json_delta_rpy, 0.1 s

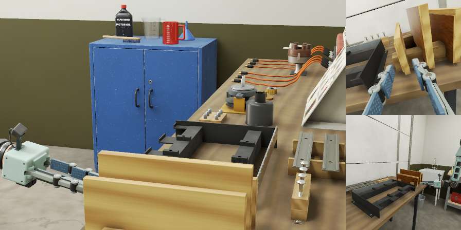R 615 -213 72, 98 -1 -21, -1 -100 0, 42. Base. Camera 1087 -1216 521, -26 93 -26, 96 27 0

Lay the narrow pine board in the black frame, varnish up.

{"arm": {"position": {"x": 3.7, "y": 0.0, "z": 0.0}}}
